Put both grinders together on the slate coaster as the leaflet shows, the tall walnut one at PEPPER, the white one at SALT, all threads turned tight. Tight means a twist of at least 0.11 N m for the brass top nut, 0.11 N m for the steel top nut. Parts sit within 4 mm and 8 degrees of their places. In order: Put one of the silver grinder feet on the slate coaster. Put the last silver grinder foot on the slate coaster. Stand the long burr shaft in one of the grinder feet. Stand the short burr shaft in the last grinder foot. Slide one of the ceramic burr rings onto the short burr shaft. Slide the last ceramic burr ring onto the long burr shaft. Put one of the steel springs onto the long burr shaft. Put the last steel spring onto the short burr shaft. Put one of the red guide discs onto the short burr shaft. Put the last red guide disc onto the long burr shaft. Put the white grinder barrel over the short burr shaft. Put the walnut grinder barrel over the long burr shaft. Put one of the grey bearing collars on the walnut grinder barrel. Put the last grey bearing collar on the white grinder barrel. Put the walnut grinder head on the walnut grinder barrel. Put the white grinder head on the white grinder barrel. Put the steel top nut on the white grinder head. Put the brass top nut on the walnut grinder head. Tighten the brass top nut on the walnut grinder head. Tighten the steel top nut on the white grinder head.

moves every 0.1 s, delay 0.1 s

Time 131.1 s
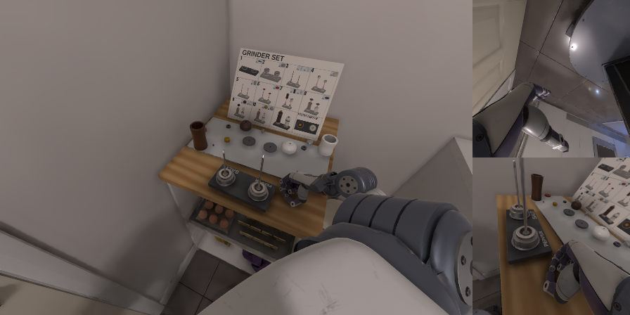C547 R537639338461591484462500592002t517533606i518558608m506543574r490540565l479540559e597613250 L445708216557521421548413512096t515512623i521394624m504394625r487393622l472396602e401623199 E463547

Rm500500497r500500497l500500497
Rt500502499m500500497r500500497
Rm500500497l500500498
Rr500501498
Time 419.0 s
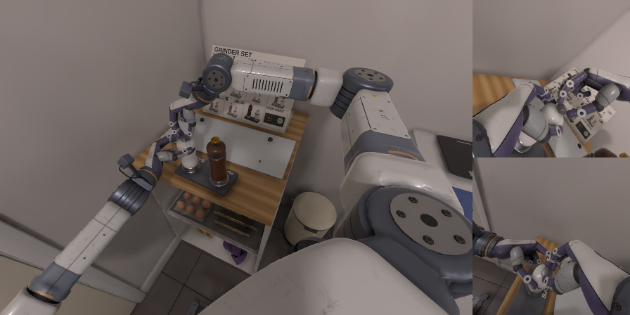C547 R457597369489597478412500547017t515529625i524561626m506562626r490540566l479539559e565556354 L456607368582509557557501418045t515486624i524428626m507423625r490457556l478458551e400610245 E463547

Rt503530487i497484493m499486492r500500497
Rt502524490i498488495m499487494r500500497l501500497
R500503500500500500500m499489495r500500497
Rt502520491i499489496m500489495r500500497l501501498
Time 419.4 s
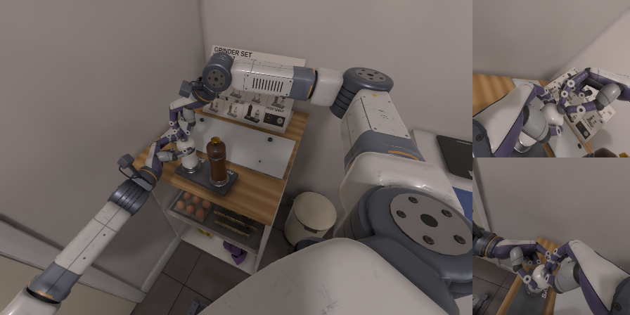C547 R457597369489597479412500547008t516536623i523558624m505560624r490540563l479539557e565556354 L456607369581509557557501418045t515486624i524428625m507423625r490457556l478458551e400610245 E463547

Rt502521491m500488495r500500497l500500498
Rt503522490i498488495m500488494r500500497l500500498
Li497513496
Rt503523490i497488495m500487494r500501498l500501498
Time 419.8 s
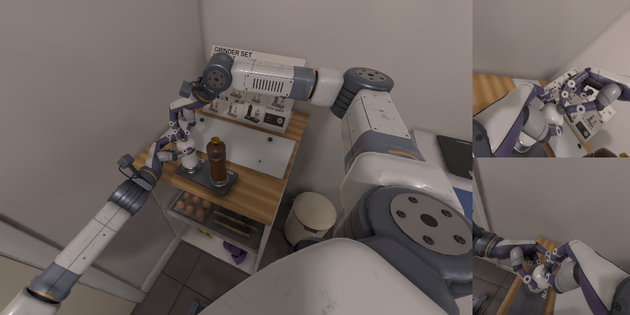C547 R457597369488597479412500547007t516537622i524557624m505560624r490540559l479539554e566556354 L456607368581509557557501418045t515486624i524428625m507423625r490457556l478458551e400610245 E463547

R500506501
R500509501
R500512501r499501498l500501499
R500516501
R500517501
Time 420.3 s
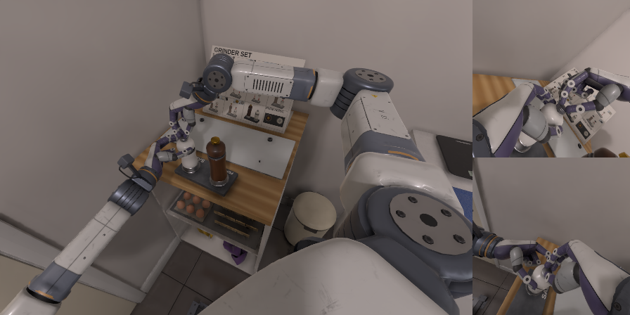C546 R457597370487597479412499547007t516537622i524557625m505560624r490541557l479541552e565557355 L455607369581509557558501418045t515486624i524428625m507423625r490457556l478458551e400610246 E463547

Rr500502499l500501499
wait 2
R501523501499500497500
R501528501498502497500e500503500
R501529501498508497500
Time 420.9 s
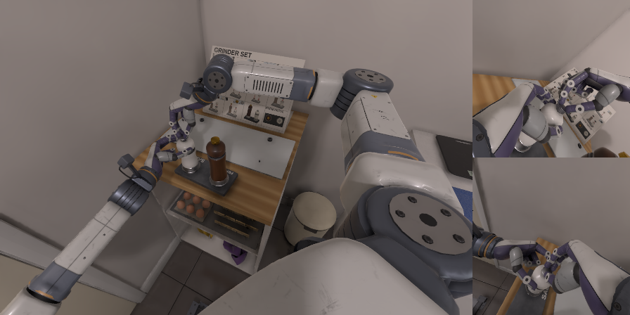C546 R457597370487597479412498547007t516537622i524558625m506560624r490543556l478542551e565557355 L455607369581509557558501418045t515486624i524428625m507423625r490457556l478458551e400610246 E463547

R501529501498515497500 Lt504471493m500518494
R501529501498519497500
R502528501498521497500
R502528501498521496500
